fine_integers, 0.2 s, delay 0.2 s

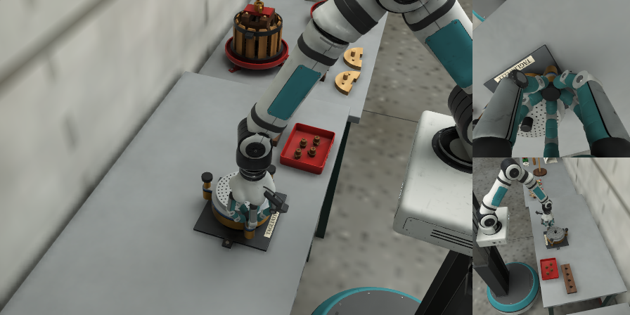R 474 174 109, 0 -1 -100, 99 15 0, 24, tips 0 -20 146, 19 -7 145, 12 15 145, -11 16 145, -19 -6 145. Base. Camera 230 870 1010, 27 -67 -69, -92 -39 2
47448,17351,10893,20426,23783,-39,2357,0,-1995,14551,1859,-656,14515,1199,1546,14545,-1118,1638,14499,-1920,-589,14534,0,0,0

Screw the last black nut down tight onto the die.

47420,17359,11106,24988,19034,-5,872,0,-118,13456,-544,338,12818,-486,-629,12762,272,-533,12910,676,12,12835,-4,4,0
